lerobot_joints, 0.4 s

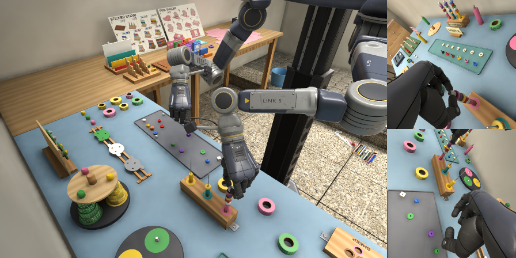R joints 50 31 -53 102 51 -87 -33, 472 -162 943, 2 2 -100, 62 78 3, 10, tips 17 29 106, 18 66 108, 7 43 74, -10 40 66, -22 39 59. L joints 15 77 -94 69 46 -102 119, 578 149 942, 1 3 -100, -42 -91 -3, 1, tips 18 -34 106, 18 -57 108, 7 -43 67, -9 -40 59, -21 -40 53. Torso joints 630. Base. Camera 907 356 1444, -53 -58 -62, -74 67 0
{"right_j1.pos": 49.8, "right_j2.pos": 30.9, "right_j3.pos": -52.6, "right_j4.pos": 102.2, "right_j5.pos": 50.6, "right_j6.pos": -87.1, "right_j7.pos": -33.2, "right_grip.pos": 11, "right_thumb_x.pos": 17.1, "right_thumb_y.pos": 28.9, "right_thumb_z.pos": 106.0, "right_index_x.pos": 17.7, "right_index_y.pos": 65.5, "right_index_z.pos": 107.8, "right_middle_x.pos": 6.6, "right_middle_y.pos": 43.0, "right_middle_z.pos": 74.1, "right_ring_x.pos": -9.6, "right_ring_y.pos": 40.1, "right_ring_z.pos": 65.9, "right_little_x.pos": -21.5, "right_little_y.pos": 39.2, "right_little_z.pos": 59.1, "left_j1.pos": 14.6, "left_j2.pos": 77.2, "left_j3.pos": -93.6, "left_j4.pos": 68.8, "left_j5.pos": 45.7, "left_j6.pos": -101.9, "left_j7.pos": 119.4, "left_grip.pos": 1, "left_thumb_x.pos": 18.1, "left_thumb_y.pos": -34.0, "left_thumb_z.pos": 106.0, "left_index_x.pos": 18.4, "left_index_y.pos": -57.3, "left_index_z.pos": 107.7, "left_middle_x.pos": 6.7, "left_middle_y.pos": -43.3, "left_middle_z.pos": 66.6, "left_ring_x.pos": -9.5, "left_ring_y.pos": -40.2, "left_ring_z.pos": 58.8, "left_little_x.pos": -21.0, "left_little_y.pos": -39.9, "left_little_z.pos": 53.0, "t1.pos": 629.8, "forward.pos": 0.0, "left.pos": 0.0, "turn_left.pos": 0.0}

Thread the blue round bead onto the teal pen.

{"right_j1.pos": 49.7, "right_j2.pos": 30.9, "right_j3.pos": -52.7, "right_j4.pos": 102.0, "right_j5.pos": 50.5, "right_j6.pos": -87.0, "right_j7.pos": -33.3, "right_grip.pos": 11, "right_thumb_x.pos": 17.0, "right_thumb_y.pos": 29.0, "right_thumb_z.pos": 106.0, "right_index_x.pos": 17.7, "right_index_y.pos": 65.5, "right_index_z.pos": 107.7, "right_middle_x.pos": 6.6, "right_middle_y.pos": 43.1, "right_middle_z.pos": 74.3, "right_ring_x.pos": -9.7, "right_ring_y.pos": 40.4, "right_ring_z.pos": 65.7, "right_little_x.pos": -21.4, "right_little_y.pos": 39.3, "right_little_z.pos": 59.2, "left_j1.pos": 32.9, "left_j2.pos": 80.3, "left_j3.pos": -101.5, "left_j4.pos": 88.3, "left_j5.pos": 41.2, "left_j6.pos": -71.2, "left_j7.pos": 84.7, "left_grip.pos": 0, "left_thumb_x.pos": 18.2, "left_thumb_y.pos": -38.0, "left_thumb_z.pos": 104.3, "left_index_x.pos": 19.0, "left_index_y.pos": -52.7, "left_index_z.pos": 105.6, "left_middle_x.pos": 6.8, "left_middle_y.pos": -44.3, "left_middle_z.pos": 62.9, "left_ring_x.pos": -10.5, "left_ring_y.pos": -41.9, "left_ring_z.pos": 56.2, "left_little_x.pos": -21.0, "left_little_y.pos": -40.8, "left_little_z.pos": 51.6, "t1.pos": 630.2, "forward.pos": 0.0, "left.pos": -0.1, "turn_left.pos": 0.0}
